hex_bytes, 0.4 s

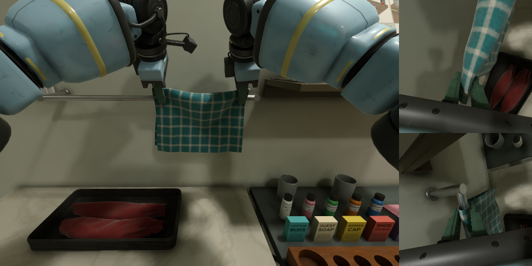R 117 66 483, 13 82 56, 0 57 -82, 19. L -103 66 481, 0 82 57, 1 57 -82, 19. Base. Head 0 20. Camera 1242, 0 34 94, 100 0 0

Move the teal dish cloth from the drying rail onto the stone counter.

7FA8007FC800800800D987FF7FE7F1800800800D94800800800800800
